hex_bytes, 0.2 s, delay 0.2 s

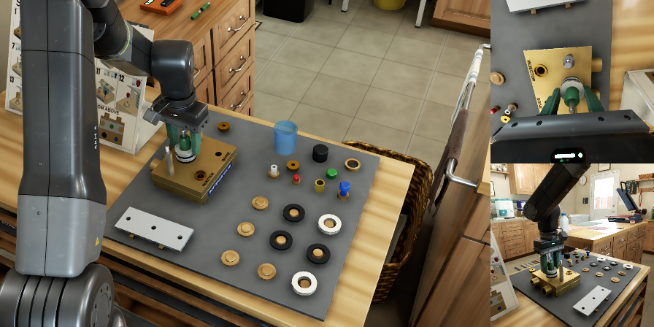R -139 759 817, 0 100 0, -90 0 44, 46. Base. Camera 1677, 0 71 71, 100 1 0

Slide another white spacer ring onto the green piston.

800800800800800800742800800800
